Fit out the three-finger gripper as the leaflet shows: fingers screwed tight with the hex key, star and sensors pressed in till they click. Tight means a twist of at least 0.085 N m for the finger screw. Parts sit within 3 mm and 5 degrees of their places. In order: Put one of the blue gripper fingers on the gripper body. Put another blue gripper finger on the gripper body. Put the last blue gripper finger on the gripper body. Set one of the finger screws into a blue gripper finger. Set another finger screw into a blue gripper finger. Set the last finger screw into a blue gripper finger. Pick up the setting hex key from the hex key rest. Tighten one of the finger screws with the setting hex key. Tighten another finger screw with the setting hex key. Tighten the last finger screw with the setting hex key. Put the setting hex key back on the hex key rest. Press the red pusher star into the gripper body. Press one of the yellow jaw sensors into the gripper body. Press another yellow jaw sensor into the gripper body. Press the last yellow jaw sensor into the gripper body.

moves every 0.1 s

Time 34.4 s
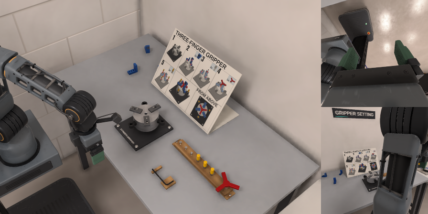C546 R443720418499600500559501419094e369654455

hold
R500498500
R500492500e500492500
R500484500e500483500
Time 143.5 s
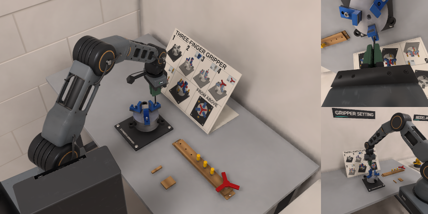C546 R495745509500600500449500586005e453652451

R500501500
R500503500
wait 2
R500500500
R500499500
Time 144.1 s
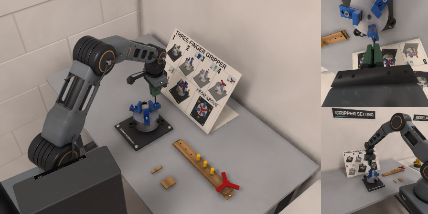C546 R495745509500600500449500586005e453652451

hold
R500499500500502500500
R500500500500513500500
R500500500500525500500
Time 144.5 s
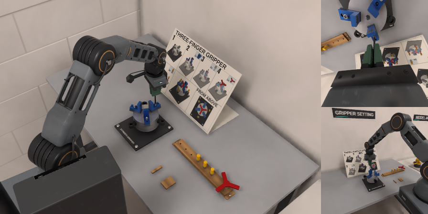C546 R495745509500600500460500592005e453652451

R500500499500530500500
R500500500500529500500
R500500500500518500500
hold
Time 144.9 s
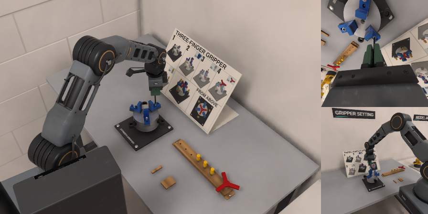C546 R495745509500600500493500600005e453652451

R500501500
R500502500
R500502500
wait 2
R500500500
R500499500
hold
R500499500500502500500
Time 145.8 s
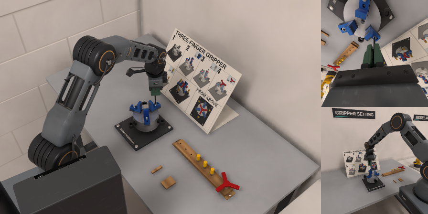C546 R495745509500600500493500600005e453652451

R500500500500512500500
R500500500500522500500
R500500500500526500500
R500500500500526500500
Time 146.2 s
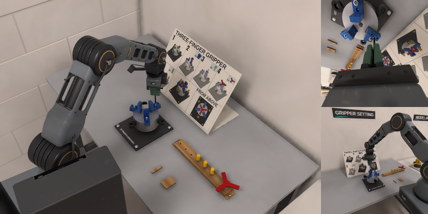C546 R495745509500600500515500599005e453652451

R500500500500516500500
hold
R500502500
R500503500
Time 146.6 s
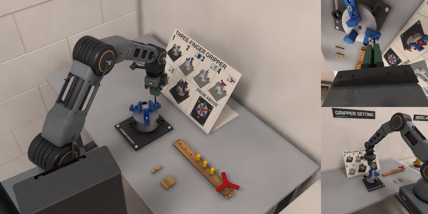C546 R495745509500600500534501594005e453652451

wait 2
R500500500
R500499500
hold
R500499500500498500500
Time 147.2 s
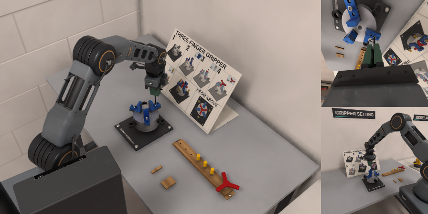C546 R495745509500600500533500594005e453652451

R500499500500486500500
R500500500500475500500
R500500500500481500500
hold
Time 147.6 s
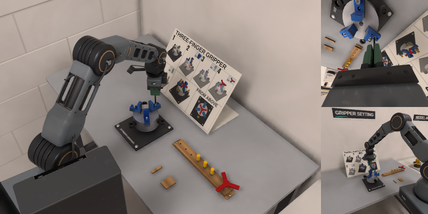C546 R495745509500600500509500600005e453652451

R500502500
R500503500
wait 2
R500500500
R500499500
hold
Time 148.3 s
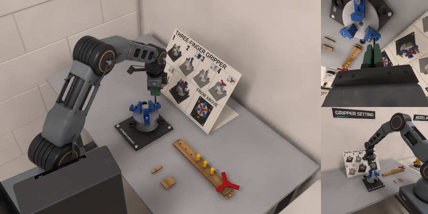C546 R495745509500600499509501600005e453652451

hold
R500499500500506500500
R500500500500510500500
R500500500500508500500
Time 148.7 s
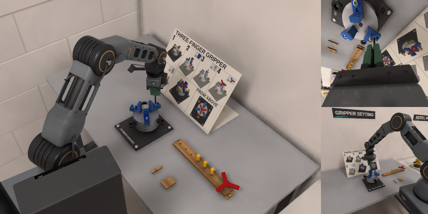C546 R495745509500600500518501598005e453652451

hold
R499501500
R499503500
hold
hold
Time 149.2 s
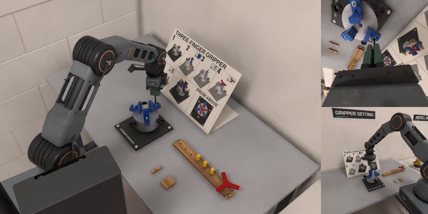C546 R495746509500600500519500598005e453652451

R500500500500504501500
R500499500500508501500
R500498500
hold
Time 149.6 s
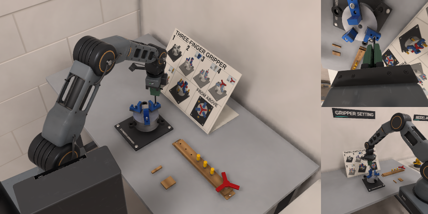C546 R495745509499600500526501597005e453652451

hold
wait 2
R500501500
R499502500
R499504500
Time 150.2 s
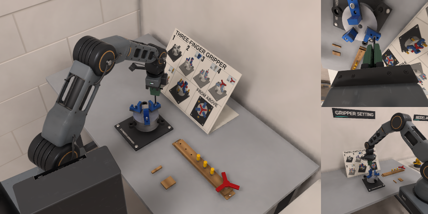C546 R495745509499600500526501597005e453652451

R499505500
hold
R500500500
hold
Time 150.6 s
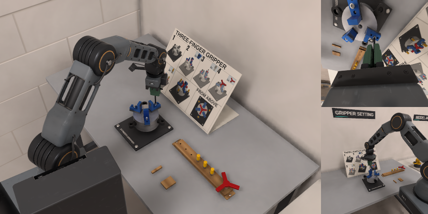C546 R495746509499600500526501597005e453652451

hold
hold
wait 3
R499499500500501500500
hold
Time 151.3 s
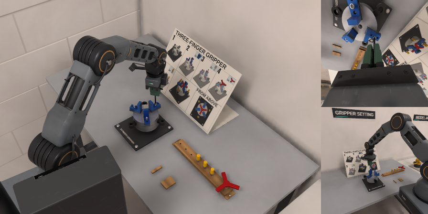C546 R495746509500600500527500596005e453652451

R499499500500501501500
R500499500500508501500
R500500500500515501500
R499500500500512500500
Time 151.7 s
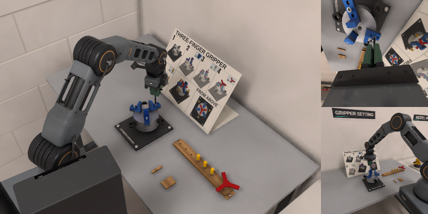C546 R495745509499600500540501592005e453652451

hold
R499501500
R500502500
R500503500
